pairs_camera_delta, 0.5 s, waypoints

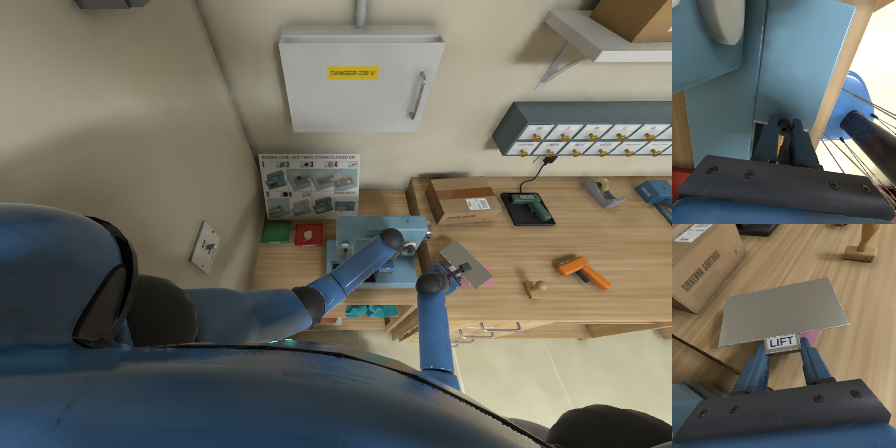R 413 178 861, 64 0 77, 54 71 -45, 44. L 163 169 903, 0 54 84, 3 84 -54, 19. Base. Head 15 57. Camera 1744, 0 -54 -84

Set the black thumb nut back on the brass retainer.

R: position x=+0 y=+0 z=-1 rotation rx=+0.1 ry=+0.1 rz=-0.1 grip=-10 | L: position x=-50 y=+3 z=+9 rotation rx=+0.0 ry=-5.3 rz=-8.1 grip=-19 | base forward=+0 left=+0 turn_left=+0.0 | head pan=-0.1 tilt=+0.0
